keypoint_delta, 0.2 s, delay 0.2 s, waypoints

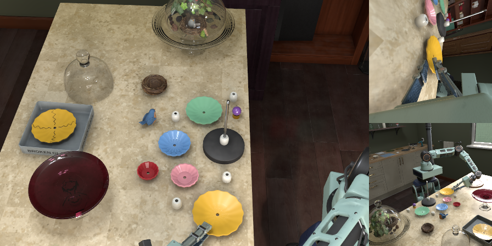R 45 1118 558, 51 39 76, 22 -92 32, 19. Base. Camera 1143, 0 77 64, 100 0 0

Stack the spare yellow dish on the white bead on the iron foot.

R504500506499504499501496501 B500500500
